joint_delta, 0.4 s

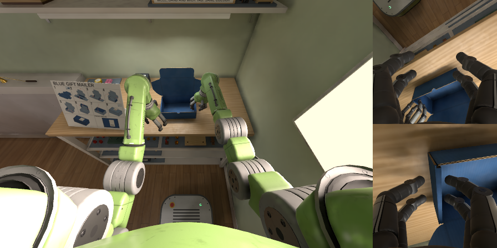R joints -7 36 38 22 42 -102 -49, 700 -72 935, 17 21 -96, 1 98 21, 32, tips 19 -24 146, 18 24 147, -18 24 147, -18 -24 146. L joints -4 -21 95 48 77 -164 -44, 486 163 1040, 6 -4 -100, 55 84 0, 68, tips 19 42 147, 18 -42 147, -18 -41 147, -18 41 147. Torso joints 743. Base. Head 0 55. Camera 106 0 1579, 57 0 -82, 0 -100 0

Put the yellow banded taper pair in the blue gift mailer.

R500502496497498505497501t500500500i500500500m500500500r500501500 L500499495503492508492501t500500500i500500500m500500500r500500500 T546 B500500500
